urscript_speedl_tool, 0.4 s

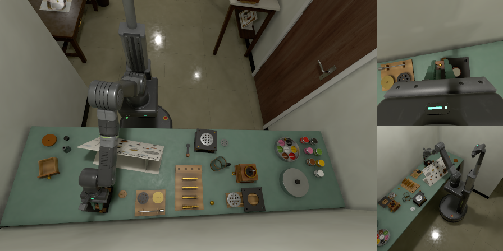R -309 1017 -49, -3 84 -55, -100 0 6, 19. Base. Camera 2003, 13 92 37, 99 -14 0

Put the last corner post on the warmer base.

speedl(in_tool([-0.036, 0.193, 0.133, -0.01, -0.01, 0.03]), a=5)
rq_move(255)
set_base([0.000, 0.000, 0.000])
